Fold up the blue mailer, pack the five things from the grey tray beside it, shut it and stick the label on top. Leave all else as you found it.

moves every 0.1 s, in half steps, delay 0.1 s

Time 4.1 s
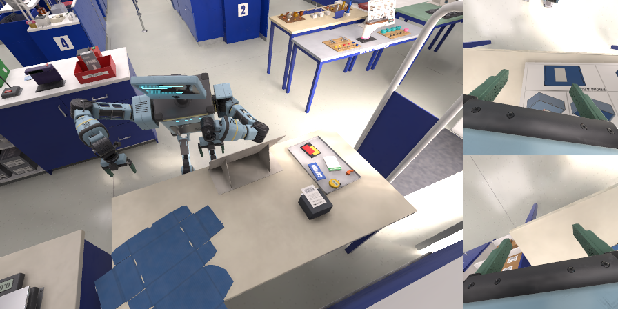C549 R342725416499600500598501518110e294663476 L461729452500600500598500518110e527709472

hold
L512494505496496498500e517482511
L531484516492492496500e542456530
L556472529486486495500e565434555
L574462540480480495500e578422580
L586454546478476493500e579420600
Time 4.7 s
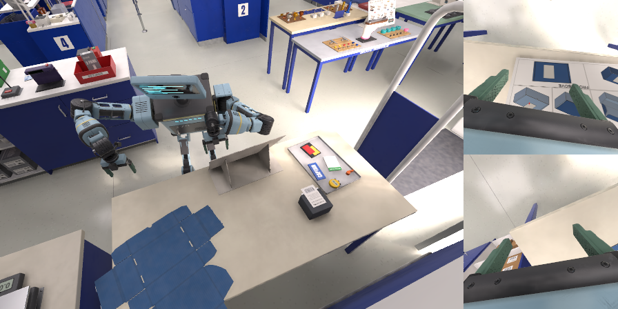C549 R342725416499600500598501518110e294663476 L470725456503600492597499526110e534700479

L591452547476474493500e570426615
L591452547476474493500e562442623
L592454545476476493500e552474617
L594456543478476491500e546502608
L598458539478474491500
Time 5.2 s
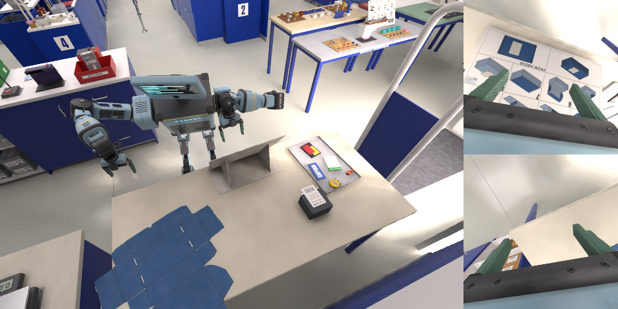C549 R342725416499600500598501518110e294663476 L494713470514595471588502547110e553685510

L602460537476474491500
L604462535476474491460
L606464531476474491460
L607468524476474491460
L611470522476474491460
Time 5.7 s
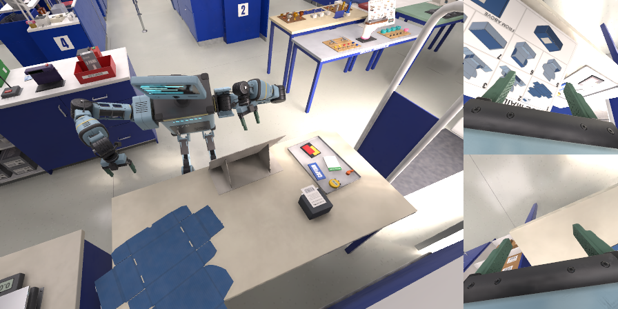C549 R342725416499600500598501518110e294663476 L522703480529584455574509566080e560693539

L613472520476474491460
Re500500500 L611476518476474491460e487534591
L607476516478476491460
L593478513480480493470
L569484508484484495500
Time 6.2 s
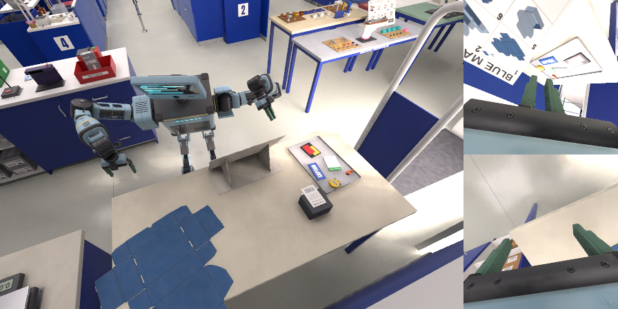C549 R342725416499600500598501518110e294663476 L551696486547571447558521578008e557704564

L540492504492490496500
L516496501
L504498500498500498500
hold
hold
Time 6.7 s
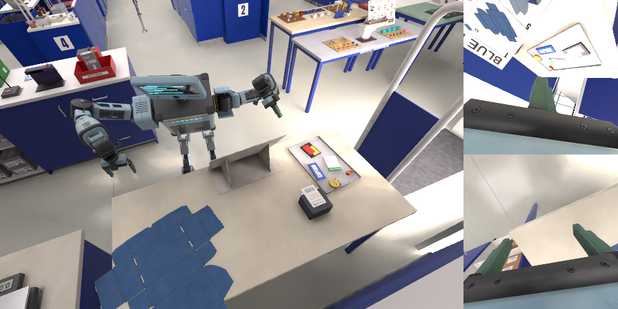C549 R342725416499600500598501518110e294663476 L559694487551566445554524580000e555706570

hold
hold
hold
L498500498
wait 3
B500499500
B500497501
B500494502
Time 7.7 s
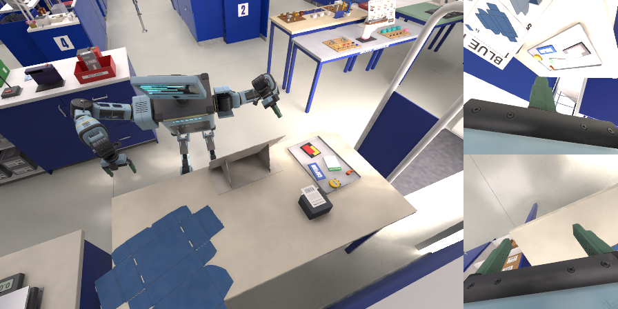C549 R342725416499600500598501518110e294663476 L558694487551566445554524580000e555706570

B501491502
B501488503
B501485503
B501482504
B501480505
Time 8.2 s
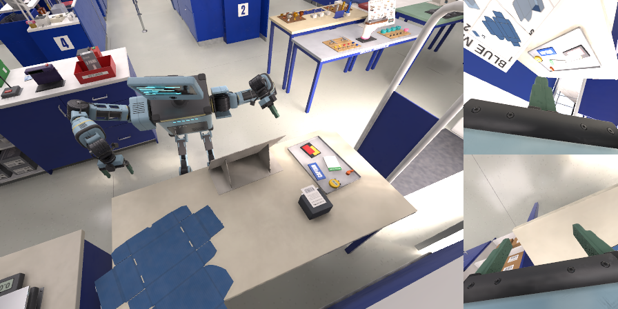C549 R338725414499600500598501519110e289663473 L554694487552566446554524581000e550706570

B502478506
B502475506
B502472507
B502470507
B502469508
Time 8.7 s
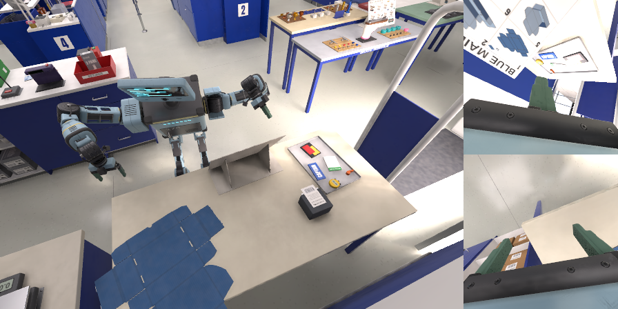C549 R329725409499600500598501521110e278663467 L543694486553566447552524582000e537706570

B502467508
B503466508
B503464509
L500500498 B503463509
B503462509
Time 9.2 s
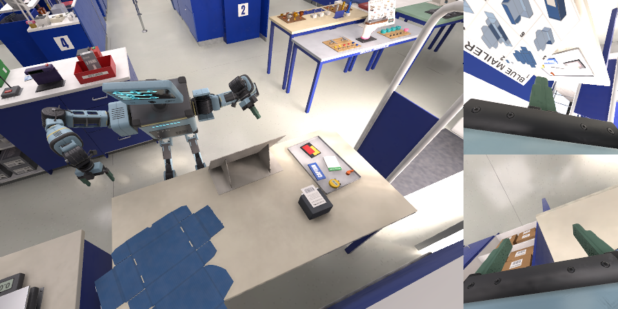C549 R315725402499600500597501524110e263663458 L527694486555566449549524584000e518706569

B503461509
B503461510
B503461510
B503461510
B503460510
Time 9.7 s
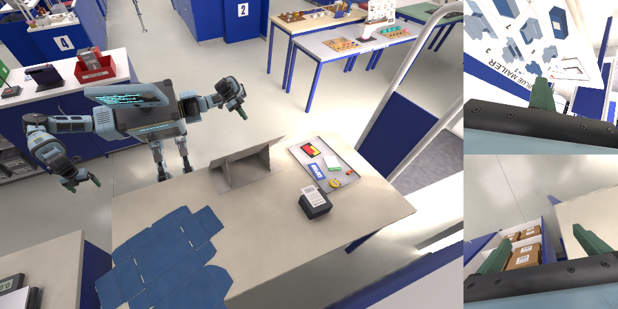C549 R300725393499600500596501527110e246663447 L508694484557566451546524585000e497706567

B503461509
B502462509
B502463509
B503464509
B503465509
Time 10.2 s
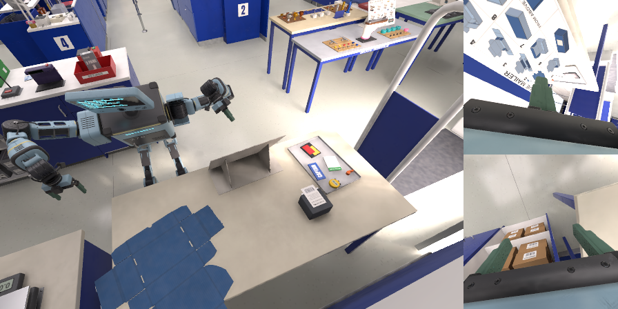C549 R285725384499600500595501531110e229663436 L490694482558566453543524587000e476706565

B503466508
B502468508
B502470507
B502473507
B502475506
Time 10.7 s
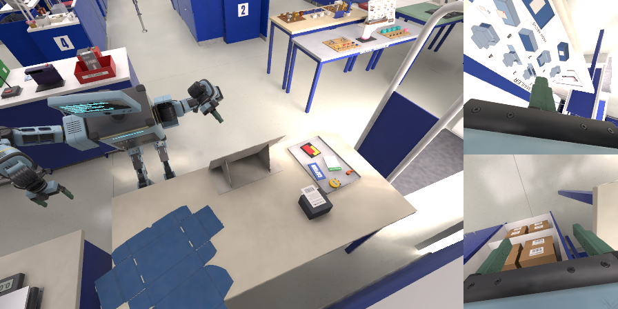C549 R273725375499600500594501534110e216663426 L475694480560566455540524588000e458706562

B502477506
B501479505
B501482504
B501485504
B501488503
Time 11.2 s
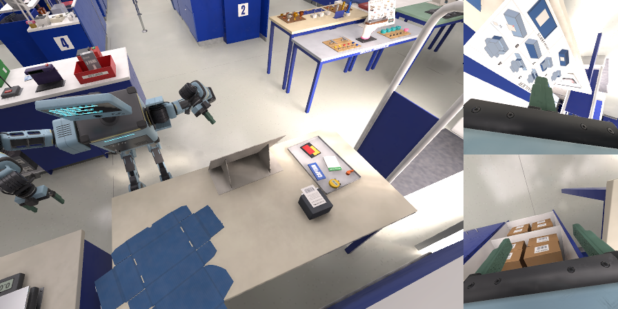C549 R265725369499600500593501536110e206663419 L464694478561566456539524589000e446706560

B501490502
B500493502
B500496501
hold
hold
